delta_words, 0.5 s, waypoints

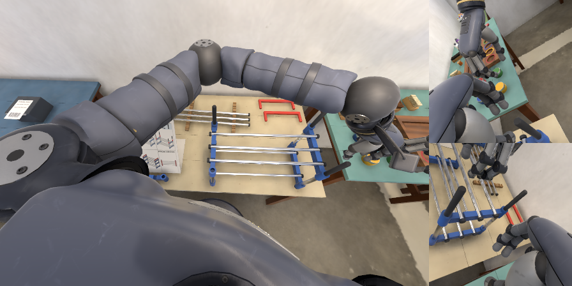R 540 409 149, 0 100 0, -65 0 76, 36, tips 15 21 124, 24 72 126, 6 72 125, -10 40 66, -21 39 60. L 374 377 155, 11 99 -6, -99 10 -4, 31, tips 15 -24 124, 24 -71 125, 6 -70 125, -10 -40 64, -21 -39 59. Base. Head 25 63. Camera 752, 0 89 45, 100 0 0

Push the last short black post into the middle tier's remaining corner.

R left 1 tipaway 0 close 1t500500500i500500500m499500500r500500500l501500499 L left 144 up 18 away 57 tipnear 12 ccw 29 tipleft 8 open 1t500500500i500499500m500500500r500499502l500500500 B500500500
